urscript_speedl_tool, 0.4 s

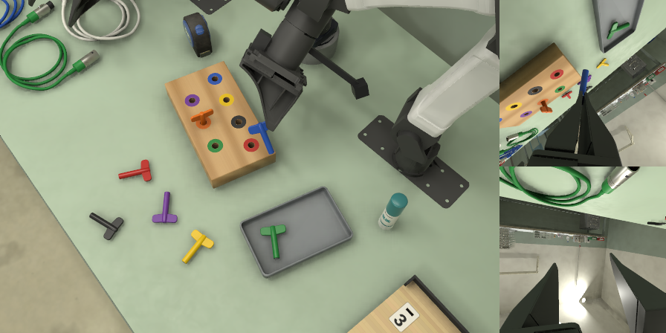R -363 671 660, -47 38 -79, 88 27 -40, 75. L 23 683 428, -53 69 -50, -6 -62 -78, 3. Camera 795, -2 89 46, 100 2 0

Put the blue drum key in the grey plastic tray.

speedl(in_tool([0.000, 0.000, 0.000, 0.00, 0.00, 0.00]), a=5) # right
rq_move(0) # right
speedl(in_tool([0.113, 0.090, 0.043, -0.11, 0.48, 0.45]), a=5) # left
rq_move(255) # left
